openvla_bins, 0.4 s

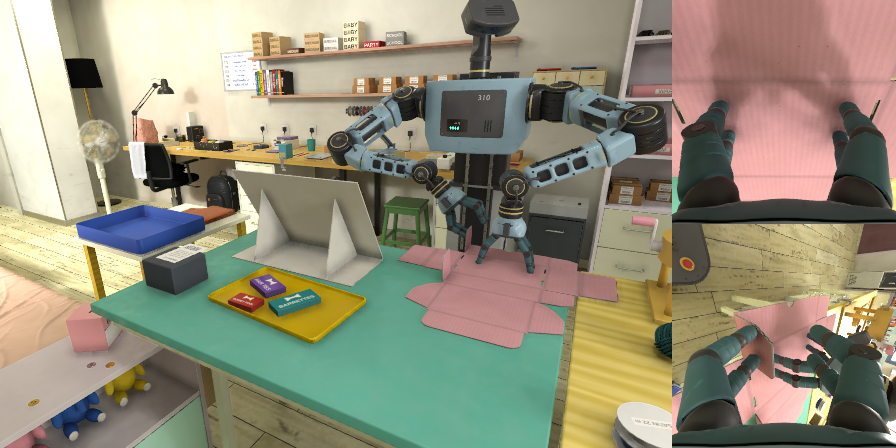R 418 5 1246, 65 75 -14, 57 -60 -57, 54, tips 19 -36 131, 19 35 131, -19 35 131, -19 -36 131. L 467 105 1141, 3 95 32, 86 14 -49, 112, tips 18 66 131, 19 -66 131, -19 -66 131, -19 66 131. Base. Camera 493, -3 -95 -32

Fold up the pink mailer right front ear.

153 155 122 128 128 128 123 128 128 128 128 128 128 128 128 128 128 129 128 128 128 128 128 128 128 229 128 128 128 128 128 128 128 128 128 128 128 128 128 128 128
